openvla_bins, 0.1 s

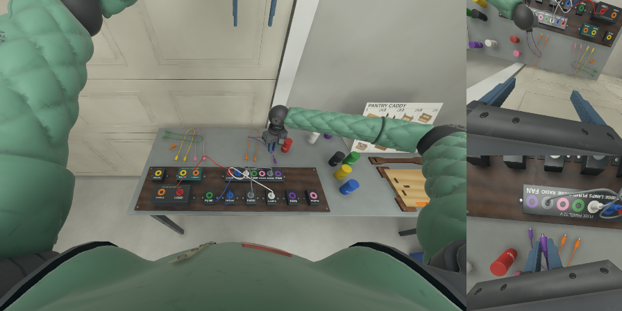R 203 -33 838, 3 66 75, -95 24 -17, 13. L 69 -466 553, 0 58 81, -100 0 0, 110. Base. Head 0 54. Camera 816, 0 -58 -82

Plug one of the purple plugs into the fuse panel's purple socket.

130 128 120 140 120 124 0 128 128 128 128 128 128 255 128 128 128 128 128
